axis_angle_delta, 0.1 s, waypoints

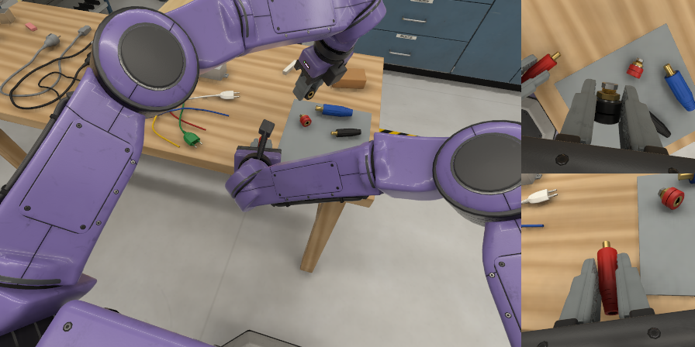R 565 145 48, 87 15 -48, 17 -99 0, 20. L 650 70 167, 22 28 -93, 79 -62 0, 27. Camera 120 21 576, 56 16 -81, 28 -96 0

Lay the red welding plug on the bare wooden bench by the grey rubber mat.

right position: 1.0 0.3 -3.0; rotation: -0.70 -0.66 0.29 0.4; gripper: 0.0
left position: -0.1 0.1 0.0; rotation: 0.90 0.41 0.18 0.1; gripper: 0.0
